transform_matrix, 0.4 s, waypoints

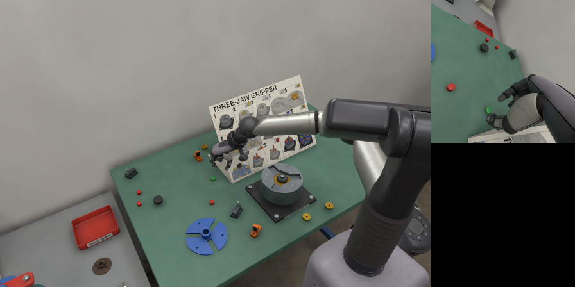R 597 -16 967, -1 -1 -100, 72 70 -1, 14, tips 13 21 104, 13 59 105, 5 37 62, -8 34 55. Base. Camera -87 348 1721, 68 -35 -64, -49 -87 -5
matrix: -0.698 0.716 -0.010 0.597 0.716 0.698 -0.006 -0.016 0.003 -0.012 -1.000 0.967; gripper: 0.014; thumb: 0.013 0.021 0.104; index: 0.013 0.059 0.105; middle: 0.005 0.037 0.062; ring: -0.008 0.034 0.055
base: 0.000 0.000 0.000

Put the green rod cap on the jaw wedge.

matrix: -0.331 0.944 -0.001 0.648 0.944 0.331 0.000 -0.003 0.000 -0.001 -1.000 0.917; gripper: 0.018; thumb: 0.013 0.018 0.104; index: 0.013 0.061 0.105; middle: 0.005 0.037 0.063; ring: -0.008 0.034 0.056
base: 0.000 0.000 -0.001
